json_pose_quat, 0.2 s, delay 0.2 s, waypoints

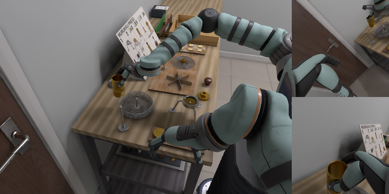R 697 -129 164, 58 30 -76, 46 -89 0, 47, tips 12 8 105, 20 67 105, 6 68 106. L 381 260 319, 0 0 -100, -100 0 0, 81, tips 13 10 103, 18 -89 104, 3 -90 105. Base. Camera 370 502 709, 22 -70 -68, -96 -29 -2
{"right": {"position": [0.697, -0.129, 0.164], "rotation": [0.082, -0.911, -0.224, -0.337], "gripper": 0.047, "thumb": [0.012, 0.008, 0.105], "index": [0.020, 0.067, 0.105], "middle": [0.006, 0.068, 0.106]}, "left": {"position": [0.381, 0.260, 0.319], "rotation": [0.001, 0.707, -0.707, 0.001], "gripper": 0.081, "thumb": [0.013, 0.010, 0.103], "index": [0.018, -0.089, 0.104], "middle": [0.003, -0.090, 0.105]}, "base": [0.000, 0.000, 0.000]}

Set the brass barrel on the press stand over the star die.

{"right": {"position": [0.560, -0.104, 0.188], "rotation": [0.053, -0.930, -0.138, -0.337], "gripper": 0.032, "thumb": [0.014, 0.028, 0.102], "index": [0.019, 0.058, 0.105], "middle": [0.006, 0.057, 0.103]}, "left": {"position": [0.381, 0.261, 0.319], "rotation": [0.000, 0.707, -0.707, -0.001]}, "base": [0.000, 0.001, 0.000]}
